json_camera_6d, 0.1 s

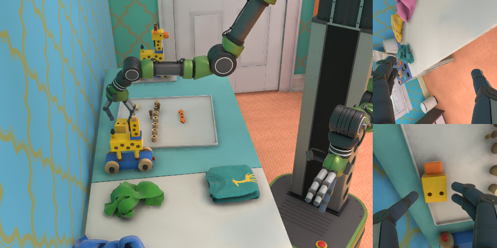R -269 -26 1778, 3 83 56, 99 4 -12, 58, tips 0 -38 146, 12 37 147, -12 37 146. L 359 215 1178, -43 90 -11, 43 31 85, 126, tips 0 75 145, 12 -74 147, -12 -74 147. Base. Camera 1029, -4 -83 -56
{"right": {"position": [-0.269, -0.026, 1.778], "rotation": [0.122, -0.558, 0.821, 0.992, 0.041, -0.120], "gripper": 0.058, "thumb": [0.000, -0.038, 0.146], "index": [0.012, 0.037, 0.147], "middle": [-0.012, 0.037, 0.146]}, "left": {"position": [0.359, 0.215, 1.178], "rotation": [-0.793, -0.316, 0.520, 0.431, 0.311, 0.847], "gripper": 0.126, "thumb": [0.000, 0.075, 0.145], "index": [0.012, -0.074, 0.147], "middle": [-0.012, -0.074, 0.147]}, "base": [0.000, 0.000, 0.000]}

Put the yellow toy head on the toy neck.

{"right": {"position": [-0.268, -0.010, 1.788], "rotation": [0.123, -0.558, 0.821, 0.992, 0.042, -0.120], "gripper": 0.056, "thumb": [0.000, -0.036, 0.146], "index": [0.012, 0.035, 0.147], "middle": [-0.012, 0.035, 0.147]}, "left": {"position": [0.359, 0.215, 1.178], "rotation": [-0.793, -0.317, 0.520, 0.431, 0.311, 0.847], "gripper": 0.126, "thumb": [0.000, 0.075, 0.145], "index": [0.012, -0.074, 0.147], "middle": [-0.012, -0.074, 0.147]}, "base": [0.000, 0.000, 0.000]}
